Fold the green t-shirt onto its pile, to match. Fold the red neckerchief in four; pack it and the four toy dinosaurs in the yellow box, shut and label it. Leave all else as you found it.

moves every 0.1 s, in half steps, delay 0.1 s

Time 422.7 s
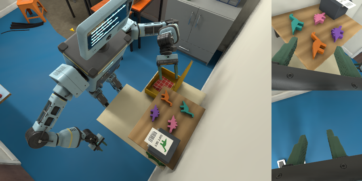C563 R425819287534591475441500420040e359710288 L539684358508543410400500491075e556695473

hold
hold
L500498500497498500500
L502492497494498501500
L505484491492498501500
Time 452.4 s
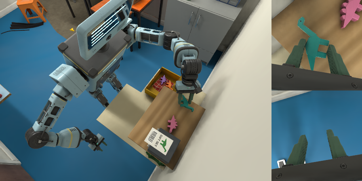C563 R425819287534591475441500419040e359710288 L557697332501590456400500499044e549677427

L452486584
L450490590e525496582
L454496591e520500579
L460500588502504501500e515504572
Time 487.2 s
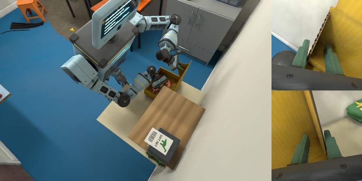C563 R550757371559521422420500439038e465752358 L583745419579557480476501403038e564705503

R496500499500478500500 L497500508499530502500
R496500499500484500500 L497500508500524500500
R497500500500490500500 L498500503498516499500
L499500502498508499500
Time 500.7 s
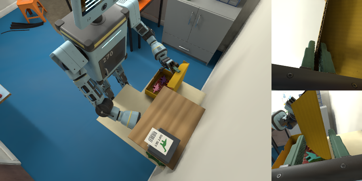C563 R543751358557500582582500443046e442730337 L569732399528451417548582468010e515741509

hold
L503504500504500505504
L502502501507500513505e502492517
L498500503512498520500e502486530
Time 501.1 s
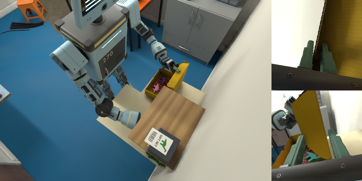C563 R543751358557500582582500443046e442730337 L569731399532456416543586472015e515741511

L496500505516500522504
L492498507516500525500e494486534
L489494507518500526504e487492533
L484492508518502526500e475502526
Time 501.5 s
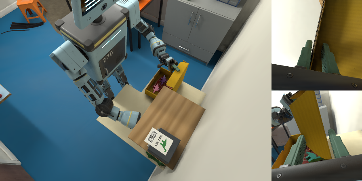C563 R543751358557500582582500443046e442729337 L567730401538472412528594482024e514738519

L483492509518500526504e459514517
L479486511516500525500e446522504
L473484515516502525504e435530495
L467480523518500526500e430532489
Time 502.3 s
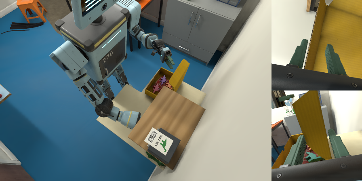C563 R543751358557500582582500443046e442730337 L554723410540513409486599508036e492747518

L502504517512506527500
L517508521511506529500
L522508527511506529503
L525508532511508529500
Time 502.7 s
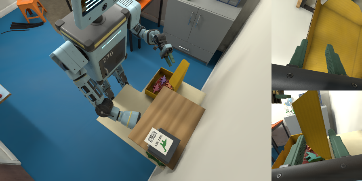C563 R543751358557500582582500443046e442730337 L557724414533526409468594515039e500743521

L529508538511508529500
L532508540512506527500
L532508540512506527500
L531508539511506529500e535466520
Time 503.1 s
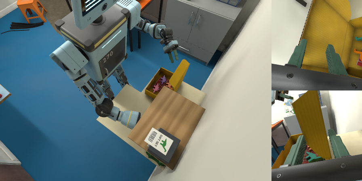C563 R543751358557500582582500443046e442730337 L564726423522539411450583525039e510734529

L531508539511506529503e535468514
L529508535511506529500e535468510
L528508532512506527504e536470505
L531510529512506527500
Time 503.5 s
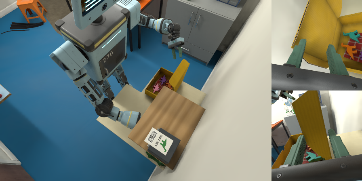C563 R543751358557500582582500443046e442729337 L570727431508550414435568533043e517727531

L534516529511506529500
L536516528511506529500
L539520525511506529500
L540522521512506527500
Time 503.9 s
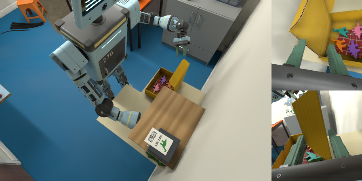C563 R543751358557500582582500443046e442730337 L578731437492556418424550541043e526721530

L536522515512506527503
L532520507511506529500
L528520496511506529500
L525520487512506527500
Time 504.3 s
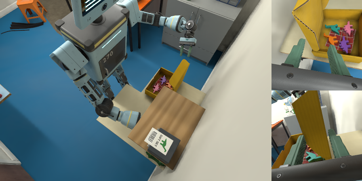C563 R543751358557500582582500443046e442730337 L585735439476559423417529548046e535718522

L525522481512506527500
L527522475511506529500
L528520471510506526500
L522516472510504520500
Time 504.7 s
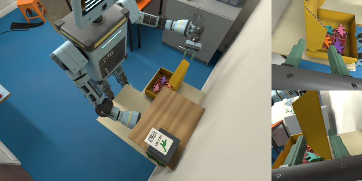C563 R543751358557500582582500443046e442730337 L591740433458558430416505554046e544715507

L514512478506502515500
L509508489504500508500
hold
hold
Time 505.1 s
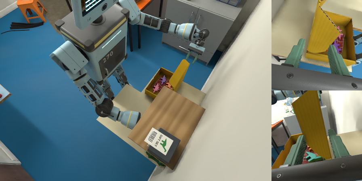C563 R543751358557500582582500443046e442730337 L592741431454557432416498555046e547714500

hold
R507500508 L495500491500500500503
R517500518500500500503 L489500481500500500497
R525500527500498500500 L484502475
R528502532500496500494 L481502470
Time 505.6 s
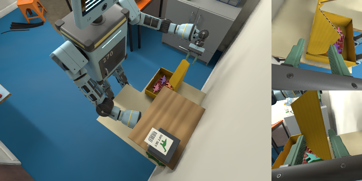C563 R545751361557500582582500443049e445729339 L591741428455557432416499555043e547715499

R527502534 L479502468
R525500532500498500491 L478502470500500500497
R521500532 L476502472498500499507
R519500530 L475500473497500498500
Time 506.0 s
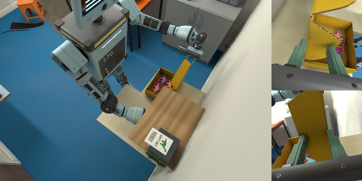C563 R551752368555500584584500445040e452727343 L586742422455557432416499555040e545717499

R511500529498500496500 L473502482495502494500
R503500535495496491500 L468504483492504491500
R497502543490494487500 L460508489489504489500e473530522
R492504547488494483503 L455512496487506485503
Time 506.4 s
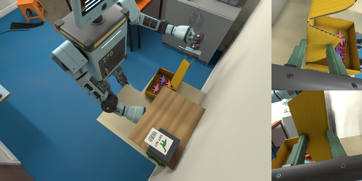C563 R551752368557500582582495443040e449729343 L584741422460558429415506553040e541720505

R489504550488494480500 L454514494485506483500
R490506548486492482496 L456514494485506483495
R492506547486492482500 L456514494487508485500
R490508548488490483500 L458516492487508485500
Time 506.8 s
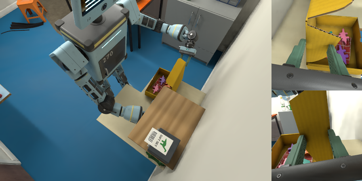C563 R547753371558500582580478444039e443733343 L578743425469557424417523551043e534724515

R489508547486490482500 L459518494485508483505
R490510548486492482500 L459518494488508483500
R493510545486492482500 L459520494488508483500
R493512545485490483500 L461520492488508483500
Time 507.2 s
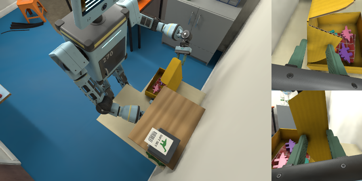C563 R544755373558499582575462446039e439737344 L573745429477554419421539548039e526727522

R493512545485492483500 L461522492487508485500
R491514544485492483500 L462524491487508485500
R491514544485492483500 L462526491488508483500
R494516544485492483500 L465526490489508481500
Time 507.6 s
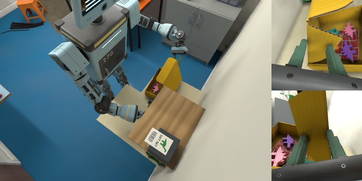C563 R540758376558499582569447451039e436739345 L569749431484548414428554544038e517731527

R494516544485492483500 L467528490488506483500
R497518543484492485500 L467530490489506484500
R497518543484492485500 L467530490491506483500
R498518542484492485500 L470532490491506483500
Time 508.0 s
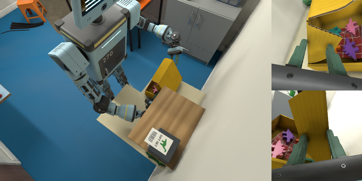C563 R537761377557498582561434456039e433741347 L565753434490542410437567538039e507735529

R498518542484492485500 L471532488491506483500
R499518540484494485500 L473532486491506483500
R499520540485494483500 L473532486491506483500
R501520538485494483500 L473534486491506483500
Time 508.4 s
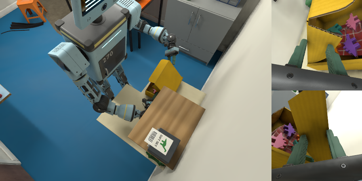C563 R535765379557498582551423463039e432743349 L561758436495535406447579532039e498739529

R503516538484494488500 L477528484494506485500
R505510536489494491500 L481522482497506490500
R506504535492494497500
R507502533 L486510479
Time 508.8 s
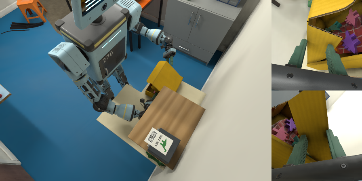C563 R534768380557498582544416468039e432743350 L559762437498529404455585527039e493741527

L486508476503506500500
hold
hold
R508498526 L489506481
R504498521497496500500 L491502485502504501500
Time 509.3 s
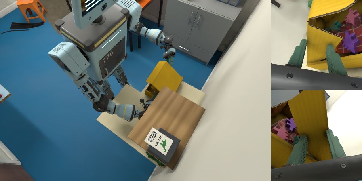C563 R534768380556499583544416469038e432743350 L559762437498529404456585527039e493741527

R503498515 L493500489
R501498511 L493500492501502498500
R501498508497498500500 L495500494
R502500507 L496500495501502498503
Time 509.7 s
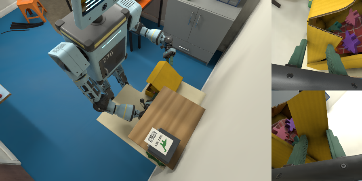C563 R534768380556499583544416469038e432743350 L559762437498529404455586527039e493741527

R502500507
R501502508499498502500 L498500493500502500506
hold
L498500493500502500505
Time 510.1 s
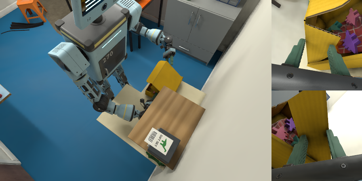C563 R534768380556498583544416469039e432743350 L559762437498529404456586527046e493741527

R498504509 L498498493
R498506509 L498498493500500500503
L497498490
L494498488
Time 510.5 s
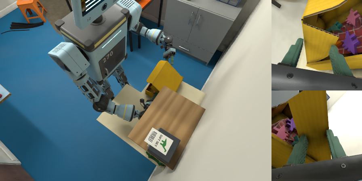C563 R534768380556498583544416469039e432743350 L559761437499529404455586526053e493741527

L493498487
L489502484
hold
hold
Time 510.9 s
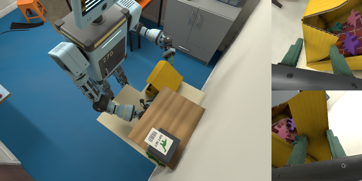C563 R533768379556498583543416468039e432743350 L559761436500528404455586526054e493741527

R503504512
L493502487503504500500
hold
R503502512 L494504488503504500493
R503502510 L495504491
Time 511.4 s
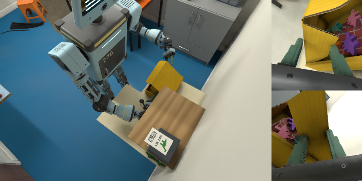C563 R533768379556498583543416468039e432743350 L559761436500529404456586526054e493741527

L493504492502504501487
R502500507 L494502495
R501500506 L494504498500502500500
L496504499495496504500
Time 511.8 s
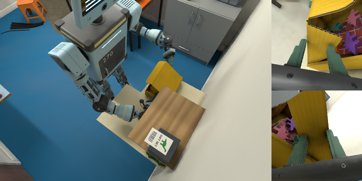C563 R533768379556498583544416469038e432743350 L559761436499529404455585526041e493741527

R499500504 L498502499487492510500
L498502499483488512500
L500502500481488511505
L502500501487492507500
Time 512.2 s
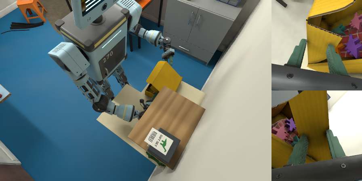C563 R533768379556499583544416469038e432743349 L558761436504519402448584514041e487744524

L504498501495496504507
L506496499499498502500
L504494498500500500503
R500502500 L501494496505504496500
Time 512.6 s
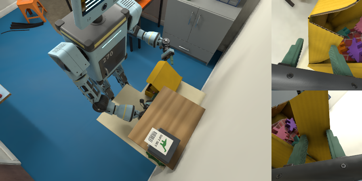C563 R533768379555499583544416470038e432743349 L559761437507515401446583509055e486745524

L499496494511508493500
L498498493516512489500
L496498492517514488500
L496500492519514489500
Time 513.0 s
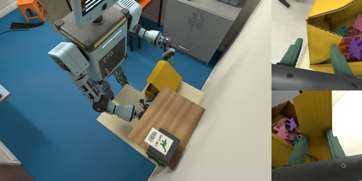C563 R533768379555499583544416470038e432743349 L559760436501524403452585521055e492742527

L495500494520514488500
L495498494520514488500
L496498492518514486505
L496500492518514486500e530486503
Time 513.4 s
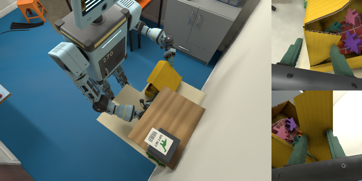C563 R533768379555499583544416470038e432743349 L558759434494538408463585538055e500738530

L496500495519514489493
L497502498515510491500
L497504500509506495488
L496506499506506495500
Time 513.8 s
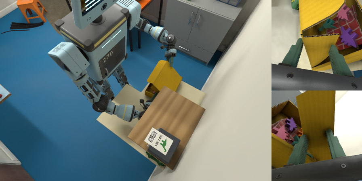C563 R533768379555499583545416470038e432743350 L558760434489550414474582551045e505735530

L497508500506506495500
L497506500
hold
hold
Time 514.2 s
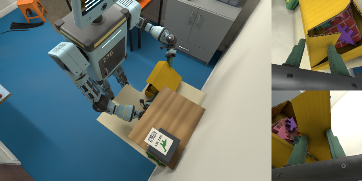C563 R533768379555499583544416470038e432743349 L557760434488553416477581554044e506734531

R500504503498502496500 L494512501498500496500
R498508503498502493500 L490520503496500489500
R496506499496500492500 L492518504495502486500
R493500492495500494504 L495512504501504486500
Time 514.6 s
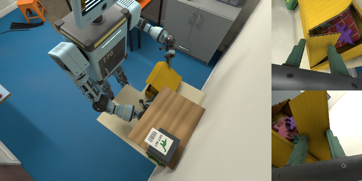C563 R532769379556499583541413471038e431743350 L556763434491551415483584552044e502735531

R488494483497502500500 L498510503507508485500
R482488478497504510500 L499508504511510483500
R476478479497506520500 L500506503512512484500
R472466484496508528503 L499504502514512485500
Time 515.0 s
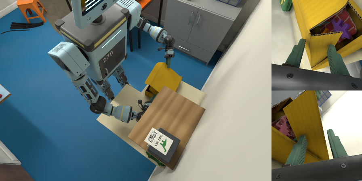C563 R529766375558505581546415473042e424743345 L556765435491558419497581558044e504733532

R469460491495510529500 L499504502515510487500
R467456497495510529500 L500504503517510488500
R472458504498510529500 L502502501517512488500
R480458510498510529506 L503500500515510487500
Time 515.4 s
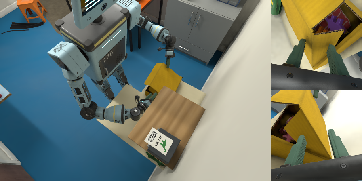C563 R522757374561521576561426471045e412739334 L556765436491568427510573567044e510730533

R487460520497508530500 L502500501509506492500
R489460527495508529500
R493462532495510529500
R496464538497510530505e524474476
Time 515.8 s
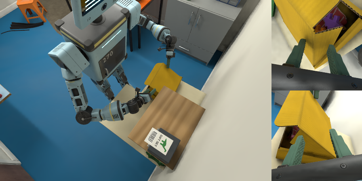C563 R520749380560537570574440469051e412731324 L556765436492571430514570570044e511729533

R499470540497510530500
R504478541497510530504
R506486538497510530500
R507496536497510530503
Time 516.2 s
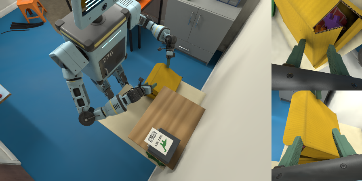C563 R520744389554554564584459463063e420728323 L556765436492571430514570570044e511729533

R509502537495510529500
R513506538495510529503
R517508541497510530500
R517510541495510532504
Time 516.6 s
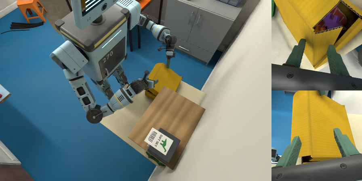C563 R523745397547566559588475459066e433727327 L556765436492571430514570570044e511729533

R517512541494510531500
R517514541495510529504
R518524539496510528500
R517536536496508525500
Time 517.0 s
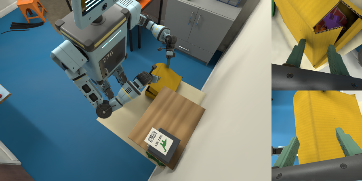C563 R527749406533578552587495452074e446725335 L556765436492571430514570570044e511729533

R512538530497506520500
R507532521497504513500
R503520510499502507500
R502506504500500503505
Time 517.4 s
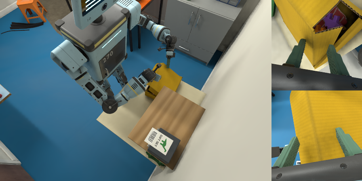C563 R529755410528582551586502450074e451725340 L556765436492571430514570570044e511729533

R500500500500500500500
R500500500498500499497
hold
hold
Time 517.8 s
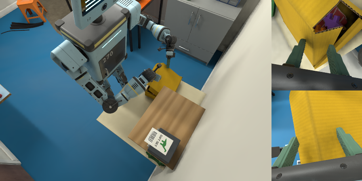C563 R529755410528582550586502450076e451725340 L556765436492571430514570570044e511729533

hold
R501504498
R501510498
R501516498501498498503
R501518498500498497497
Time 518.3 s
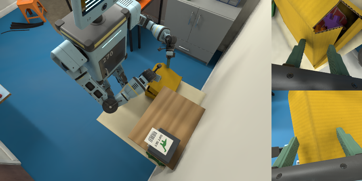C563 R529757410528582551587501450079e451726341 L556765436492571430514570570044e511729533

R501516498498498496500
R503514500495498494496
R501512498493500489500
R501510498493500487497
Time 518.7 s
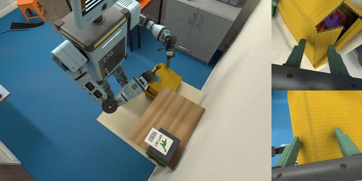C563 R529760410531582548587495451069e449727341 L556765436491571430514570570044e511729533

R502508497493500487500
R504508498491500485496
R503508500491502485500
R503508500491502485495
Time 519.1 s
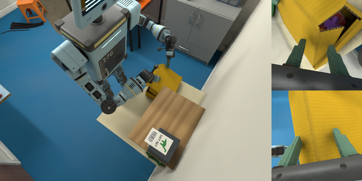C563 R530762410540581543586483452063e447728340 L556765436491571430514570570044e511729533

R504508498491500485500
R504508498492500484496
R502508497492500484500
R501508498491500485495
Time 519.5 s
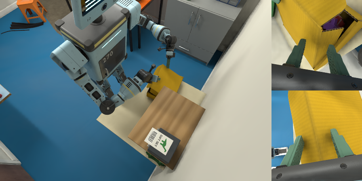C563 R530763409550578538583470453055e444730340 L556765436491571430514570570044e511729533

R503510500491500485496
R503510500493500487497
R502510497493500487500
R501512498491500485500
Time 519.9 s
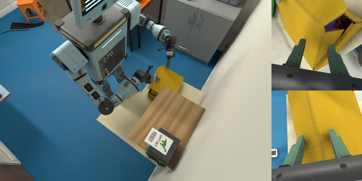C563 R530765409557574534580459456047e442732340 L556765436492571430514570570044e511729533

R500510500494500488500
R502506501496500492500
hold
R502502501498500499503
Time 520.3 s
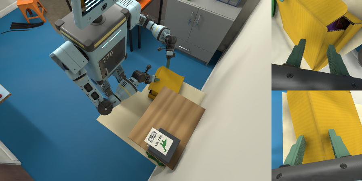C563 R531766409562572531577452457049e440734340 L556765436492571430514570570044e511729533

hold
R500502500500502500495
hold
hold
